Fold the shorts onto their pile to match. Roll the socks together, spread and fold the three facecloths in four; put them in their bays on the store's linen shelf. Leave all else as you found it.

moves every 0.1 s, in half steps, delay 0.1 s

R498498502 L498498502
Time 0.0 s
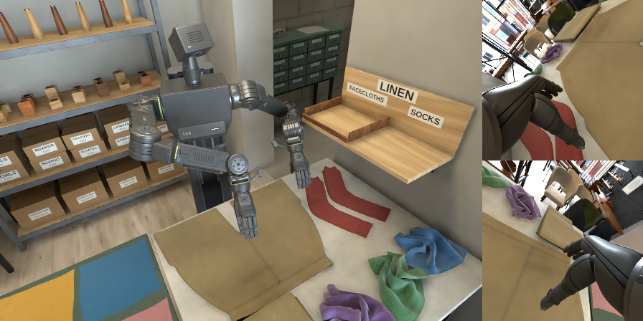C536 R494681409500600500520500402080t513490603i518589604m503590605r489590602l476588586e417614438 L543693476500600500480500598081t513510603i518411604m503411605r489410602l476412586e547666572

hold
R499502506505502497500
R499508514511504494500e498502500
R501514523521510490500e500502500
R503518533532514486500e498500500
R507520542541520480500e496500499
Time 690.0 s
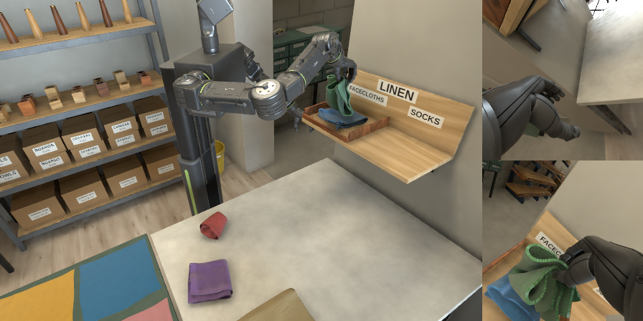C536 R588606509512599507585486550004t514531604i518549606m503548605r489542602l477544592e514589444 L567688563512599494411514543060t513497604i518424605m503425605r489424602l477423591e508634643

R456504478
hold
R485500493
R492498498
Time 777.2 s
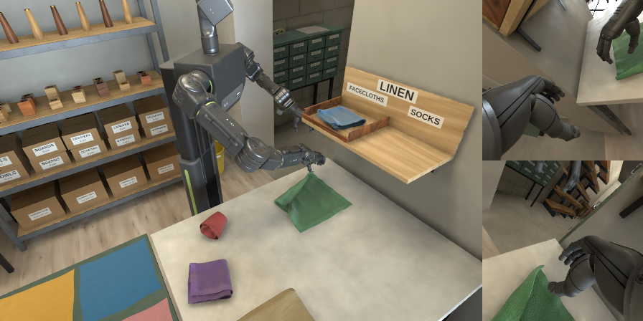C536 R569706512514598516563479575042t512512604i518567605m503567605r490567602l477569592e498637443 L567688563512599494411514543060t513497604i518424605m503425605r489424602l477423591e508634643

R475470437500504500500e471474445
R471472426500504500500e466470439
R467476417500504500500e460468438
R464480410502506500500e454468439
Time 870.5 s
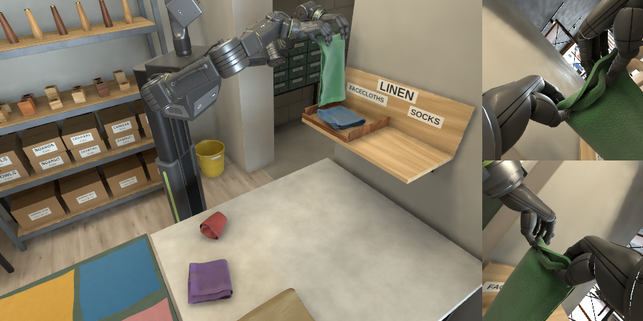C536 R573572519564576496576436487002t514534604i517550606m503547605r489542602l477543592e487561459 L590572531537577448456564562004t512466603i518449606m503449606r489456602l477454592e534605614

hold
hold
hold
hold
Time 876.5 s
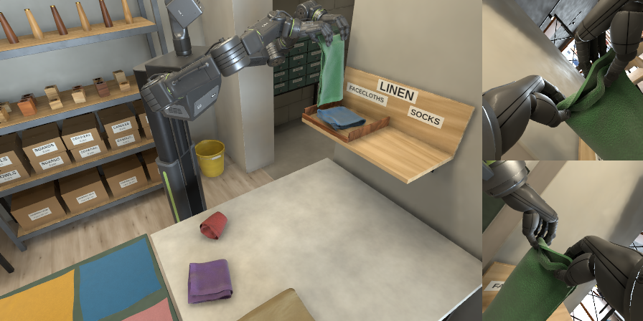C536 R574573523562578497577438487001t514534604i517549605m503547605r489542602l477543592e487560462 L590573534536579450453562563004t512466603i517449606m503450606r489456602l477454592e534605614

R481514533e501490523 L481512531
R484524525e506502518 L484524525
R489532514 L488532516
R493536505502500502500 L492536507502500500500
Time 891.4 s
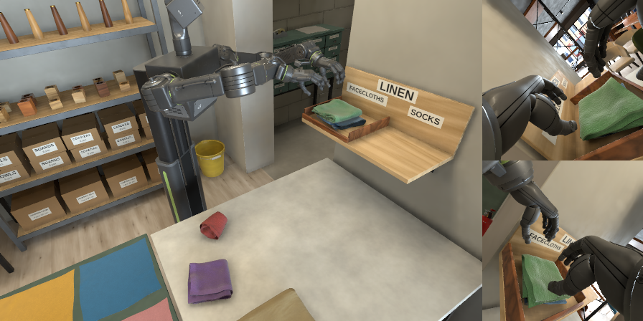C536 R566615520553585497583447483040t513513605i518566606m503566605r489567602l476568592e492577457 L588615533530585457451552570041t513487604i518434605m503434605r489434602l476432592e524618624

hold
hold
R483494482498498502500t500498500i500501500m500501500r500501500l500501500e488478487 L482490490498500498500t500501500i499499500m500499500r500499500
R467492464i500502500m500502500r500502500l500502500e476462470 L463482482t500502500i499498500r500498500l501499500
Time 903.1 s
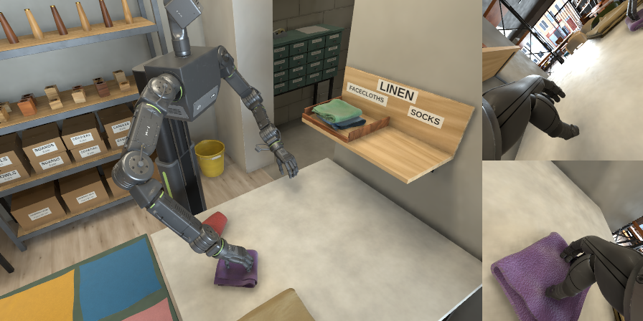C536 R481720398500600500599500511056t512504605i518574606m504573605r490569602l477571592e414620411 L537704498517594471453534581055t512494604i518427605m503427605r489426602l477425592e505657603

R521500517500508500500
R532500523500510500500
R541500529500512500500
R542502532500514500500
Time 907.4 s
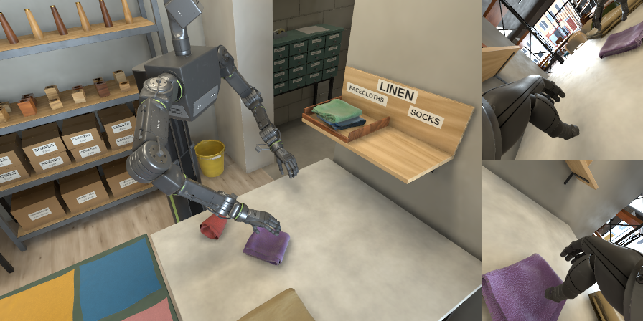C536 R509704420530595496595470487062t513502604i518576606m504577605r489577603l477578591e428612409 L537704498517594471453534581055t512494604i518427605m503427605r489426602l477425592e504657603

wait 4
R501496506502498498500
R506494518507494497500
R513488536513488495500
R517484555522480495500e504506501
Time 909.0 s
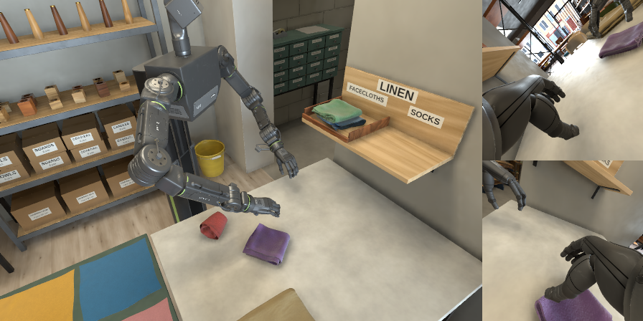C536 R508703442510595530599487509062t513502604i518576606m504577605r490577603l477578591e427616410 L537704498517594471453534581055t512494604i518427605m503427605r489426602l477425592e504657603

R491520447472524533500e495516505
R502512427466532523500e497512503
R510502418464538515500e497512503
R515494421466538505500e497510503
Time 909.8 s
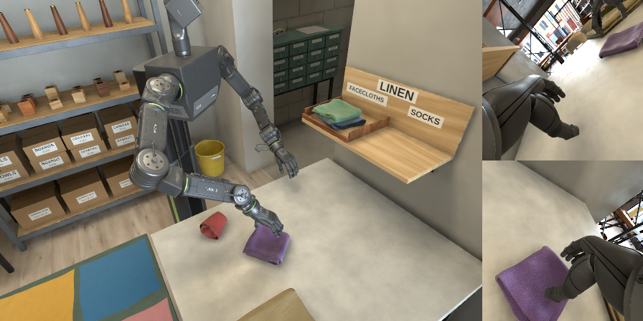C536 R510704421500600502598501478062t513502604i518576606m504577605r489577603l477578591e425620411 L537704498517594470453534581055t512494604i518427605m503427605r489426602l477425592e504657603

R501496496
hold
hold
hold
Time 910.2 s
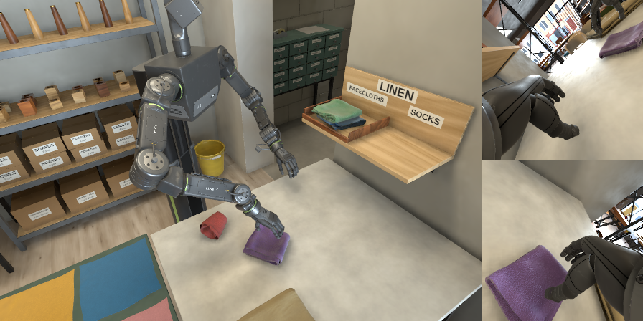C536 R510704420500600500597500477062t513502604i518576606m504577605r490577603l477578591e425620411 L537704498517594471453534581055t512494604i518427605m503427605r489426602l477425592e504657603

R498508502
R498518502500498500500
R496530501500496498500
R496538501500494498500
R496544499500494498500
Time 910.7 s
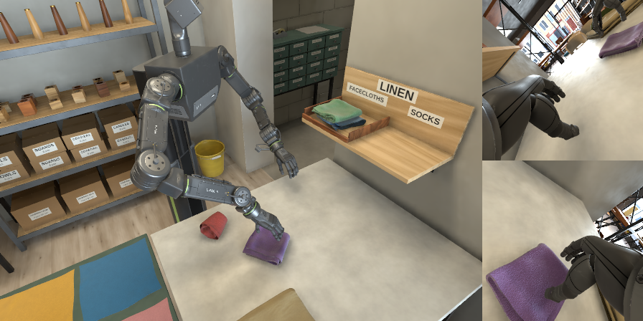C536 R510708420500600500598500478062t513502604i518576606m504577605r490577603l477578591e426622411 L537704498517594471453534581055t512494604i518427605m503427605r489426602l477425592e504657603

R498546500500494500500
R498546502500494500500
R498544502
R498538502498496500500
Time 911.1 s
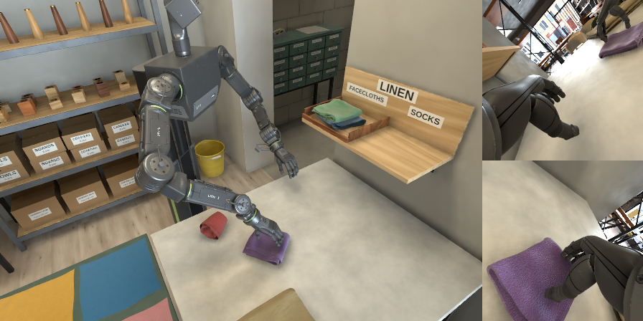C536 R510715420500600501598500481062t513502604i518576606m504577605r490577603l477578591e428625413 L537704498517594471453534581055t512494604i518427605m503427605r489426602l477425592e504657603

R500530502498496500500
hold
hold
hold
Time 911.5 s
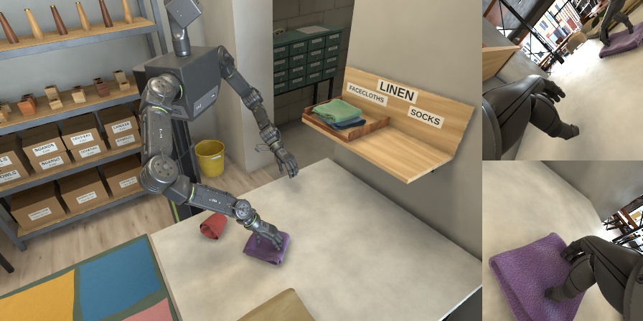C536 R510719420500600500599500483062t513502604i517577606m504577605r490577603l477578591e429628414 L537704498517594471453534581055t512494604i518427605m503427605r489426602l477425592e504657603

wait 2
R498500502
R498502502
hold
R500504502
hold
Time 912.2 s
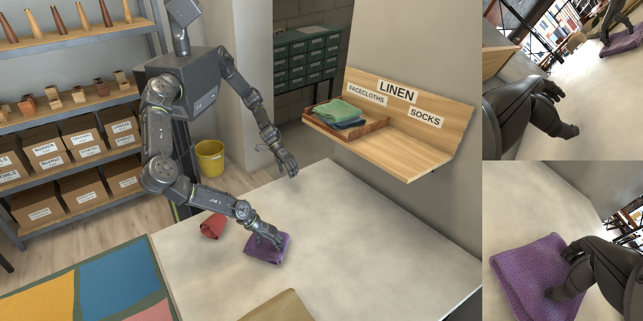C536 R510720420500600500599500483062t513502604i517577605m504577605r490577603l477578591e429628414 L537704498517594470453534581055t512494604i518427605m503427605r489426602l477425592e504657603

R499504504t500500501
R504504509500502500500
R509502514500506500500m500499500
R517502524500508500500
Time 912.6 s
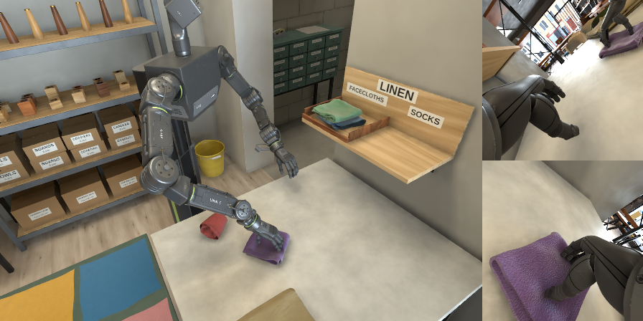C536 R510720421500600500598500482062t512502605i517576606m503577605r489577602l477578591e430629415 L537704498517594471453534581055t512494604i518427605m503427605r489426602l477425592e504657603

R522502531500512500500t501502500i500499500r500496500l500496501
R527502537500512500500t501507500i500497500m500498500r500495500l500495501
R527502537500514500500t501512500i500494500m500497500
R527502537500512500500m500497500r500496500l500499500
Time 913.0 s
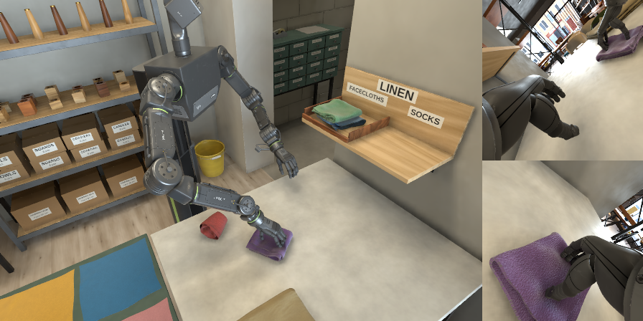C536 R514720424500600500597500477057t512505605i517575605m503575605r490573602l477572593e431632416 L537704498517594471453534581055t512494604i518427605m503427605r489426602l477425592e504657603

R527502537502514500500t501506500m500497500r500496500l499499499
R527502537502514500500i500497500m500496500r500494500l499497499
R527502537500514500500i500497500r500494500l499497498
R526502539500514500500m500497500r500495500
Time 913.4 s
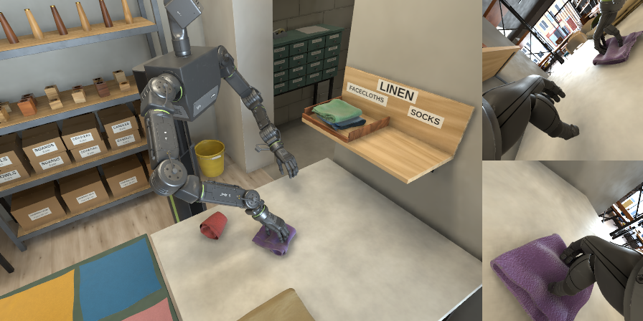C536 R519721431500600500595500469045t512511605i517569605m503570605r490567603l477566593e435636420 L537704498517594470453534581055t512494604i518427605m503427605r489426602l477425592e504657603

R524502538500514500500i501498500r500496500l500499499
R524502538500514500500l500499500
R524502538500514500500m500499501r500497500l500498500
R524502540500514500500i500499500l500498500
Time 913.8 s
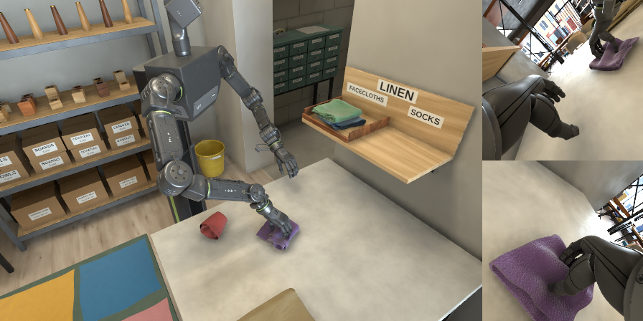C536 R523721436500600500592500462043t512512605i518567605m503567605r490564603l477565592e439640423 L537704498517594470453534581055t512494604i518427605m503427605r489426602l477425592e504657603

R524502540500514500500i500499500m500499500l500498500
R524502540500516500500i500499500m500499500r500498500
R524502538500514500500l500499500
R521502533500512500500i500499500
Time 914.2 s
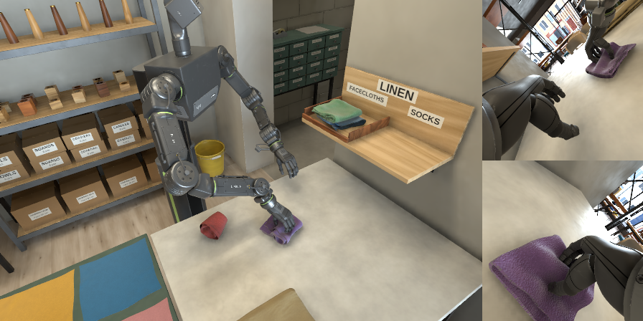C536 R527721442500600500589500454042t512512605i517566605m503566605r490562603l477563592e442643427 L537704498517594470453534581055t512494604i518427605m503427605r489426602l477425592e504657603

R515502526500510500500l500499500
R508502518r500499500
Rt501501500
Rm500499500
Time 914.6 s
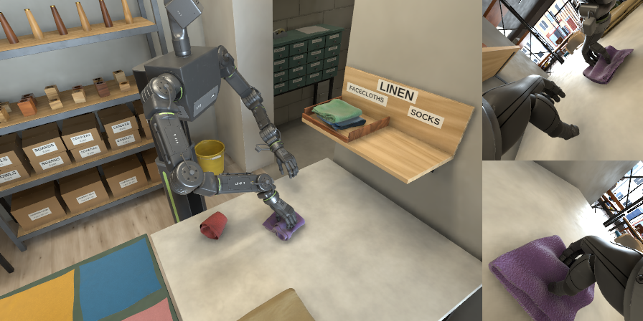C536 R529721445500600500587500451041t512512605i517566605m503565605r490561603l477562592e445645429 L537704498517594470453534581055t512494604i518427605m503427605r489426602l477425592e504657603

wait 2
Rt501501500
Rt501500500m500501500r500501500l500501500
Rt501496500i501505500m500506500r500507500l500505501
Rt501491500i501510500m500511500r500513500l500515500
Rt501490500i500511500m500511500r500513500l500515498
Rt501490500i500509500m500509500r500513499
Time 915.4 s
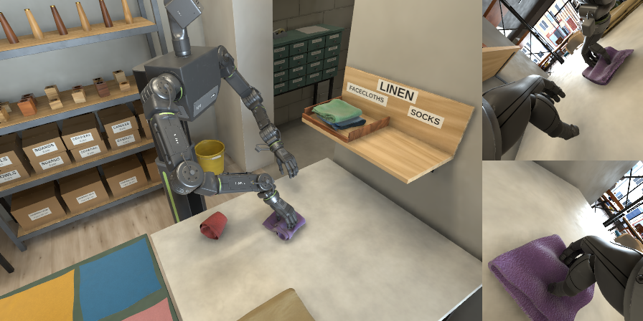C536 R529721445500600500587500451052t512507605i518572605m503572605r490570603l476573592e445645430 L537704498517594470453534581055t512494604i518427605m503427605r489426602l477425592e504657603

Rt501492499i500507499m500506500r500510499
Rm501504500r500507499
Rr500505499
Rt501495499i501503500m500504500r500504499l499504499
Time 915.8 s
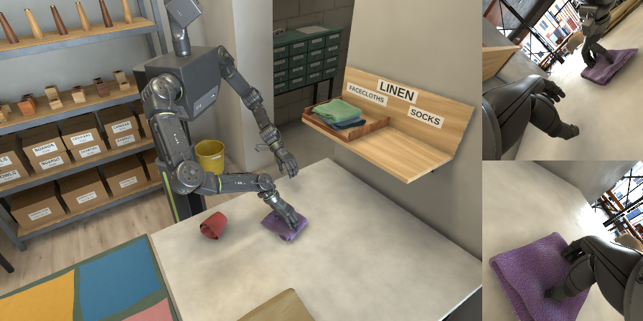C536 R529721445500600500587500451065t513501604i517579605m504579605r490581602l477576591e445645430 L537704498517594470453534581055t512494604i518427605m503427605r489426602l477425592e504657603

Rt501495499r500502500
Rt500494499i500503500r500502500l500504498
Rt500494500r499501500l500502499
Ri500503500m500503501
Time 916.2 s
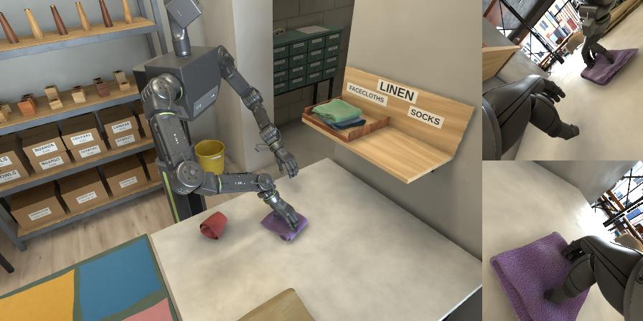C536 R529721445500600500587500451069t513499604i518581605m503581605r490583602l477580590e445645430 L537704498517594470453534581055t512494604i518427605m503427605r489426602l477425592e504657603

Ri500502500r499500500
hold
R498504500t500499500r500498501
Rt500506501i500496501m500499500r500494501l500497502
R498502500t500512501i500493501m500498500r500494500
Rt500514501i500493501m500497500
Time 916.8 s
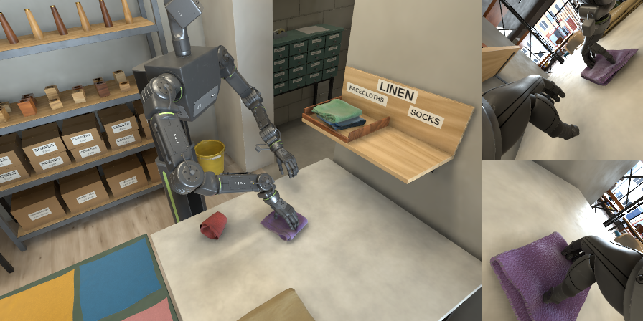C536 R529721445500600500587500451068t513500605i518580606m503580606r489579602l477578591e445645430 L537704498517594470453534581055t512494604i518427605m503427605r489426602l477425592e504657603

Rr500497500
Rt500506500i500496500m500498500r500497500l500499500
Rt500501500r500497500
Rt500499500i500498500m500499500r500497500l500499500
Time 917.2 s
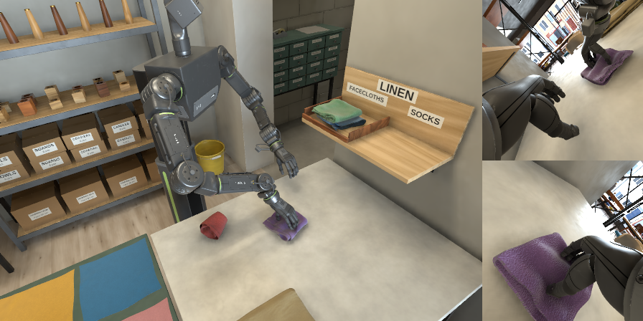C536 R529720445500600500587500451057t512508605i518577606m503578606r489576602l477575592e445645430 L537704498517594470453534581055t512494604i518427605m503427605r489426602l477425592e504657603

Rt500498500m500499500r500497500l499500500
Ri500499500
Rt500497500
hold
Rt500497499i500500499l500502499
hold
Rt500498499
Rt500499500i500498501m500499500r500498500l499501499
R496494501t501500500m500498500r500497500l499501499 L497500497
R496484501498498498500t500501500l499501499 L493502492500502498500
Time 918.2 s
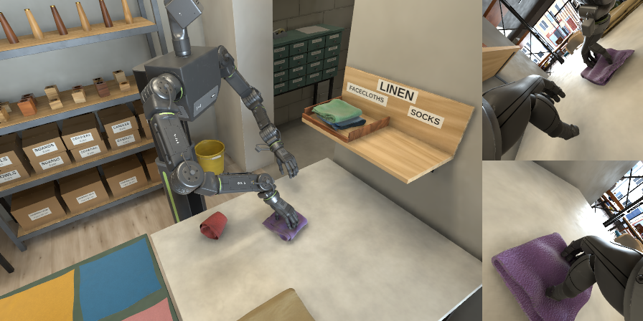C536 R529721445500600500587500451060t512504604i518577605m503577605r489572602l478570593e445645430 L537704498517594470453534581055t512494604i518427605m503427605r489426602l477425592e504657603

R494472501i500498500l499502499 L491506484500504498500
R493464503497498495500l499503498 L490506479i500499500m500499500l500499500
R491466502497496493500t500498500i500501500m500501500r500502500l499505498 L489508475500506500500
R487472501498494491500t500497500i500502500r500506500l499510497 L490508473502506500500
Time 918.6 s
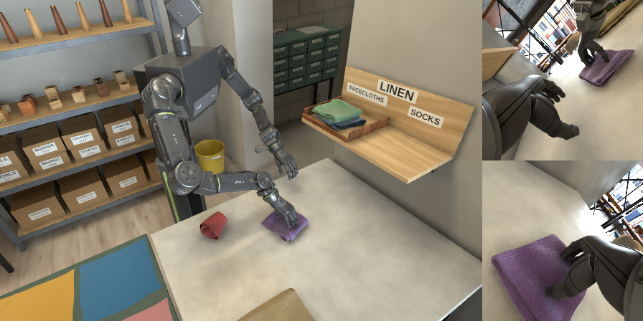C536 R528717445502600499587498451057t512505605i518574606m503576605r489570602l477568593e443644428 L536705496517594470454534582055t512494604i518427605m503427605r489426602l477425592e504658601

R483478502498494489500t500495500i500504500m500503500r500509500l499511497 L488508469502508500500
R479482504499494487500l500506498 L489508467502508500500t500501500r500499500
R476484507499494485500t500498500l500504498 L489508465502508500500
R470486508499494487500t500501500r500500501 L487508464502506502500
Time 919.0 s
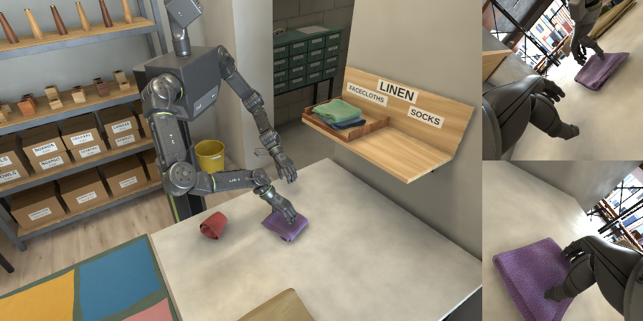C536 R527713446507600498589493454065t512501605i518578606m503578605r489578602l477578591e439643426 L534706491516594471457533584056t512495604i518426605m503426605r489426602l477425592e505659597

R465488511499494487500t500506500i500498500m500498500r500499500 L486510462502506502500
R461490512499494487500t500501500i500499500l500500501 L486510460502506502500i500499500
R456492513501494488500t500503500i500499500 L487510458502508500500
R456492513501492488500t500498500i500499500r500499500l500498501 L485510458502508500500
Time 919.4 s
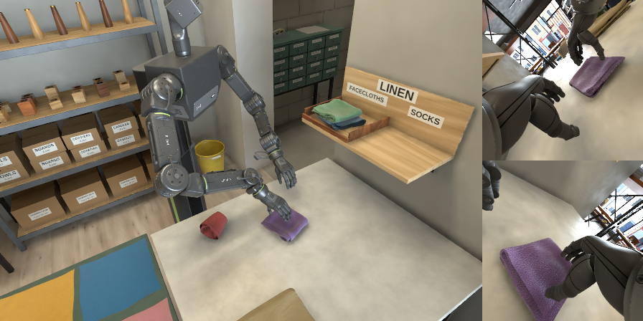C536 R522711447514599498589486457061t512504605i518577606m503577605r489578602l477579590e433642424 L533708485514595471460532586056t512495604i518426605m503426605r489425602l477425592e507659591

R459494511500494490500t500499500e463492490 L488508463
R467498511500496492500l500500501 L490506471502504500500
R478498507499498494500 L494502482
hold
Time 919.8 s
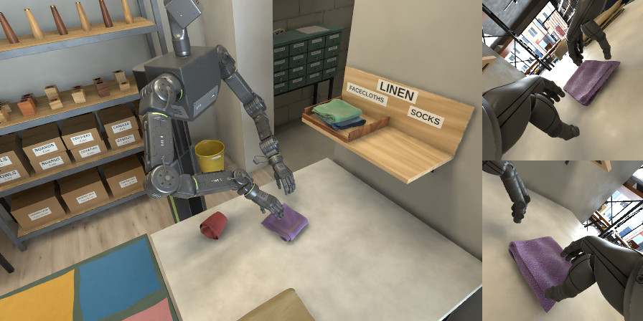C536 R516710448520598498590481460061t512502605i518577606m503577605r489577602l477578591e426642422 L531710479512595472463531588057t512495604i518425605m503426605r489425602l477425592e507660585

hold
hold
hold
R498500502 L499500496
R496500501i500499500m500499500 L499500487
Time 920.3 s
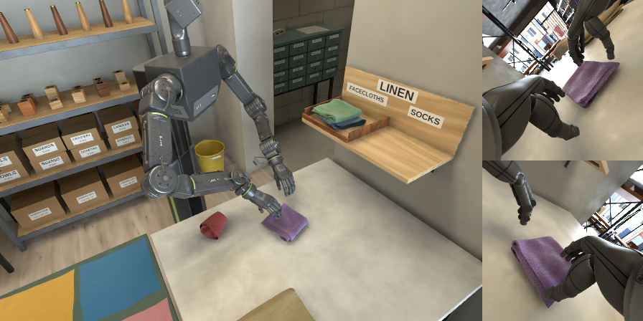C536 R514710449522598498590479461061t512502605i518577606m503577605r489577602l477577591e425641422 L530710478512595472463530588057t512495604i518425605m503426605r489425602l477425592e508660583

R492502500t500504500 L498502479502500502500
R490502500500500502500t500501500r500499500l500501500 L498502473i500501500
R490504500t500503500i500499500m500499500 L498504471503502503500
R490504500t500499500r500499500l500499500 L498504471503502503500
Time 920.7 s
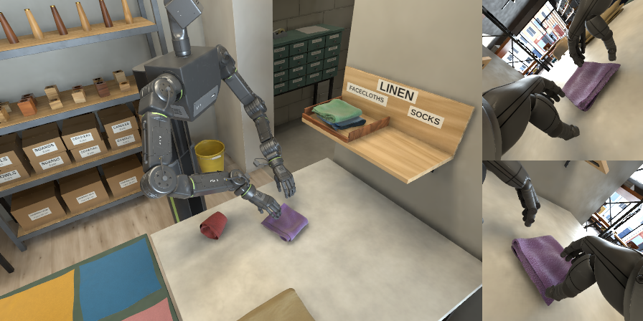C536 R513711449522598498590479461059t512504605i517576606m503576605r489577602l477577591e424641422 L530710475511596473463530588057t512495604i518426605m503426605r489425602l477425592e508660581

R489506502r500499500l500499500 L498508473503502503500
R491508502498500500500t500499500i500499500m500499500r500499500 L497508475503500505500
R491510502 L499510477503500505500
R494510501t500501500m500499500r500499500 L498510479r500501500
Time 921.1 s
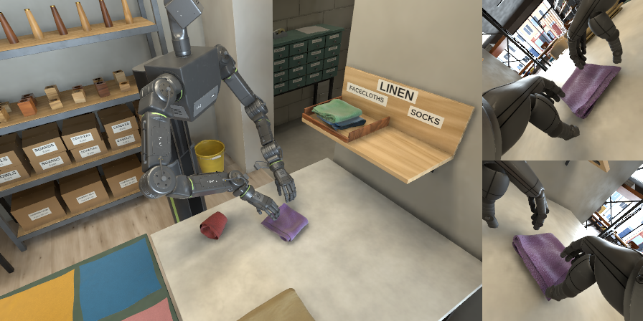C536 R512712449521598498590480461058t512504605i517575606m503575605r489576602l477576591e423642422 L530712469509596475463527589056t512495604i518426605m503426605r489425602l477425592e509659574

R494512501t500504500i500499500m500499500 L498512481503500503500
R496512501500500502500t500501500r500499500l500499501 L500512482503500503500t500499500i500501500
R496514501t500503500i500498500m500498500r500499500 L499512485503500503500m500501500
R498514502t500499500i500499500m500499500r500499500 L499514487503502503500
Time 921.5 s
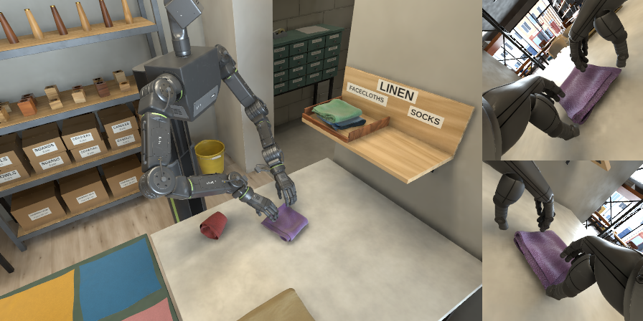C536 R511714448521598498590480461055t512506605i517574606m503574606r490575602l477576591e423642423 L530714466507597477463524590056t512495604i518427605m503426605r489426602l477425592e509659569

R498514502498500502500 L498514491503502503500
R498514502t500499500 L499514494
R498516502 L499516494502500502500
R500518502 L499520496
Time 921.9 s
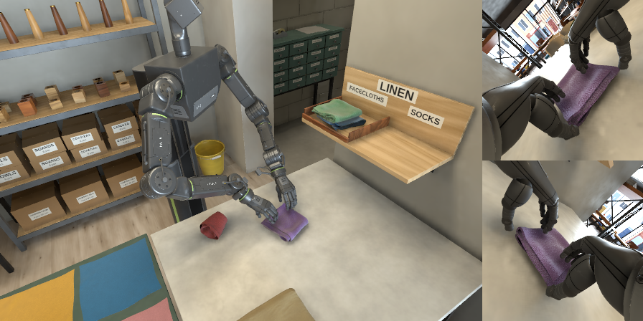C536 R511717448520598497590480461055t512506605i517573605m503573606r490574602l477575592e423644424 L530716464505597478463522590055t512495604i518427605m503427605r489426602l477425592e509658566

R502522502 L497522495
R502524502 L498524500
R502520502 L498520500
R502516500 L498516502
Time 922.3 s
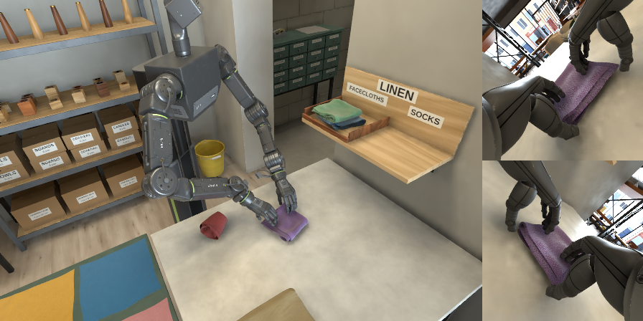C536 R511720448520598497590480461055t512506605i517573605m503573606r490574602l477575592e424646426 L530720463505598479463522590055t512495604i518427605m503427605r489426602l477425592e508658564

L500510502
hold
R500502502
hold
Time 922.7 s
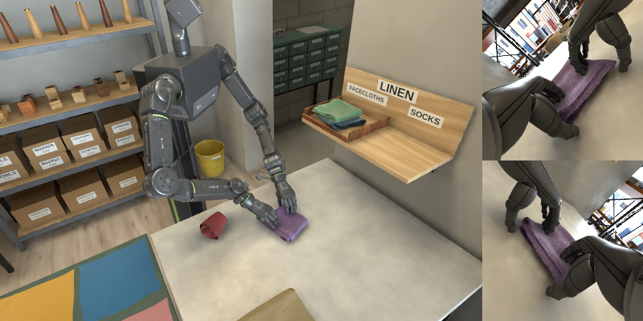C536 R511722448520598497590480461055t512506605i517573605m503573605r490574602l477575592e424646426 L530722463505598478463522590055t512495604i518427605m503427605r489426602l477425592e507658563

Lm501499500
Lt501500500
R502500500i501501500m500501500 Li500499500
R505500497t500499500 L502502500t501501500
R508502493502500500500i500502500
R508502492 L502502500
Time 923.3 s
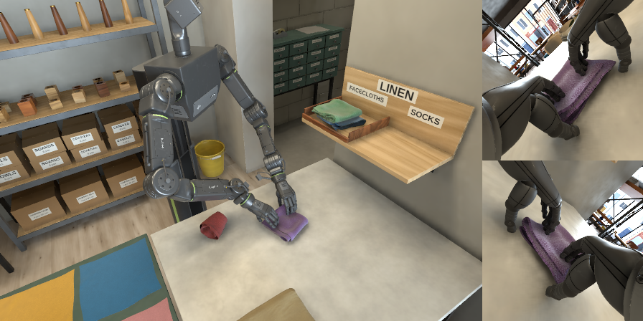C536 R512722448520598497590480461056t512505605i518573605m504573605r490574602l477575592e425646426 L530722463505598478463522590056t513495604i518426605m504426605r489426602l477425592e507658563

R508500492t500501500i500500499m499500500r500496500l500496500 L502502500t500498500i500501500r500505500l500504500
R508500493t500506500i500497500m500498500r500494500l500494500 L502502498502500500500t500493500i500504500m500502500r500506500l500506500
R507500495t500511500i500495500m500497500 L503502497t500488500i500506500m500503500
R505500497t501512499i500493500m500496500r500496500l500497500 L503502495500500500500t500487499i500507500m500504500r500503500l499502499
